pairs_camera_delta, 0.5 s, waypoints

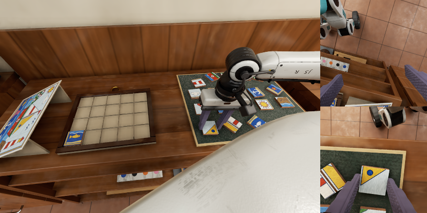R 186 71 511, 0 65 76, -100 1 -1, 55. L -416 174 91, 0 64 77, -87 38 -32, 128. Base. Head -30 50. Camera 466, 0 -64 -77

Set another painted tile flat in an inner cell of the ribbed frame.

R: position x=-31 y=-25 z=-16 rotation rx=+0.1 ry=+4.9 rz=+6.0 grip=-10 | L: position x=+0 y=+1 z=-1 | base forward=+0 left=+0 turn_left=+0.0 | head pan=+0.1 tilt=-0.1
